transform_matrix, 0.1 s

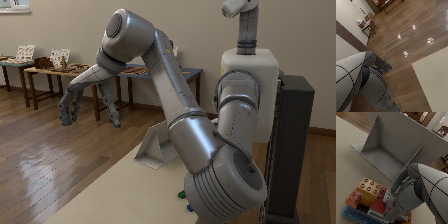R 217 -653 119, 4 14 -99, 98 -19 1, 13, tips 16 31 122, 18 71 124, 7 49 69, -11 47 61. L 402 449 667, 0 0 -100, -100 0 0, 104, tips 9 10 133, 25 -112 135, 6 -113 135, -11 -113 131. Base. Camera 75 1019 917, 23 -91 -34, -97 -24 -2
right matrix: 0.189 0.981 0.039 0.217 0.970 -0.193 0.145 -0.653 0.150 0.010 -0.989 0.119; gripper: 0.013; thumb: 0.016 0.031 0.122; index: 0.018 0.071 0.124; middle: 0.007 0.049 0.069; ring: -0.011 0.047 0.061
left matrix: 0.000 -1.000 0.002 0.402 -1.000 0.000 -0.001 0.449 0.001 -0.002 -1.000 0.667; gripper: 0.104; thumb: 0.009 0.010 0.133; index: 0.025 -0.112 0.135; middle: 0.006 -0.113 0.135; ring: -0.011 -0.113 0.131
base: 0.000 0.000 0.000

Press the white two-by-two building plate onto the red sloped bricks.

right matrix: 0.189 0.981 0.038 0.216 0.970 -0.193 0.145 -0.653 0.150 0.010 -0.989 0.117; gripper: 0.000; thumb: 0.017 0.041 0.119; index: 0.020 0.061 0.120; middle: 0.007 0.048 0.069
left matrix: 0.000 -1.000 0.003 0.402 -1.000 0.000 -0.002 0.449 0.002 -0.003 -1.000 0.667
